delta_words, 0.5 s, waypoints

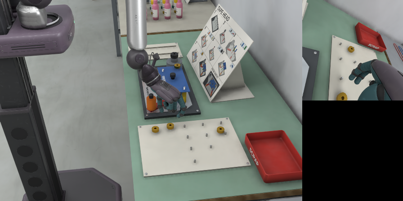R 45 774 1032, 0 100 -1, 93 0 -37, 54, tips 15 12 124, 23 81 125, 6 81 125, -10 40 66, -21 39 60. Base. Camera 845, -2 57 82, 100 3 0

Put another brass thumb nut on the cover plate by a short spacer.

R left 2 down 32 near 10 tipaway 1 ccw 5 open 1t500499501i500500500r500500500l500500500 B500500500
